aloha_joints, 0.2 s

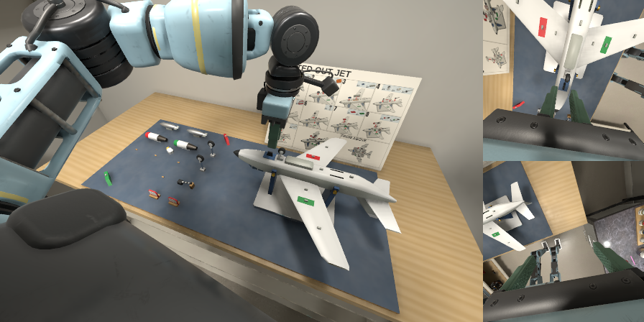R joints 151 57 -86 105 -63 114 -125, 421 -304 364, 0 0 -100, 0 -100 0, 110. L joints 138 29 -100 92 107 -89 -20, 530 133 209, 0 0 -100, -99 -14 0, 24. Torso joints 387. Base. Head 29 46. Camera 192 38 491, 61 33 -72, 48 -88 0
[2.403, 0.513, -1.746, 1.611, 1.862, -1.552, -0.357, 0.22, 2.635, 0.987, -1.500, 1.831, -1.093, 1.998, -2.178, 1.00, 0.387, 0.000, 0.000, 0.000, 0.500, 0.808]

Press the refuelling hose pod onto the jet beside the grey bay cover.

[2.412, 0.631, -1.768, 1.671, 1.848, -1.554, -0.224, 0.22, 2.632, 0.987, -1.501, 1.833, -1.095, 1.995, -2.179, 1.00, 0.388, 0.000, 0.000, 0.000, 0.499, 0.806]
